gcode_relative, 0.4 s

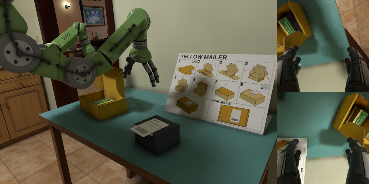R 566 -184 188, 20 25 -95, -24 95 20, 126, tips 18 -74 147, 18 74 147, -18 74 146, -18 -74 147. L 616 239 188, 14 -29 -95, 46 86 -20, 126, tips 18 74 147, 18 -74 146, -18 -74 146, -18 74 147. Base. Camera -49 -793 388, 67 68 -29, 70 -71 -8

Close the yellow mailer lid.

T1 G91 G1 X1.0 Y30.5 Z0.5 A0.0 B-0.2 C0.1 S126.1
T2 G91 G1 X-6.5 Y-29.9 Z0.3 A0.1 B-0.1 C0.6 S126.1
